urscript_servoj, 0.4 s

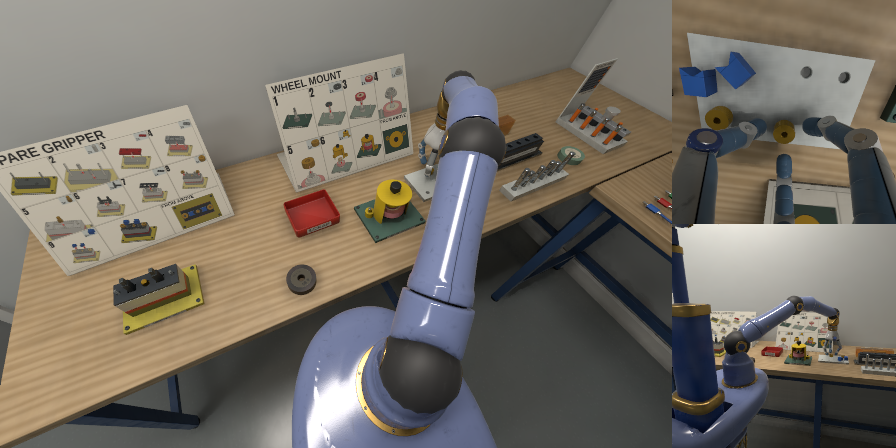R joints 33 58 7 51 -6 71 -106, 596 -317 39, 0 0 -100, 20 98 0, 44, tips 0 -29 147, 27 15 146, -25 15 147. Torso joints 531. Base. Head -14 54. Camera 11 133 666, 57 -14 -81, -24 -97 0
servoj([0.5824, 1.0105, 0.1161, 0.8909, -0.1066, 1.2424, -1.8530])
rq_move(176)
set_thumb([0.000, -0.029, 0.147])
set_index([0.027, 0.015, 0.146])
set_middle([-0.025, 0.015, 0.147])
set_torso([0.531])
set_base([0.000, 0.000, 0.0000])
set_head([-0.2456, 0.9430])

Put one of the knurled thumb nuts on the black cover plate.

servoj([0.5829, 1.0191, 0.1157, 0.9102, -0.1080, 1.2134, -1.8517])
rq_move(195)
set_thumb([0.000, -0.025, 0.146])
set_index([0.022, 0.012, 0.146])
set_middle([-0.020, 0.012, 0.146])
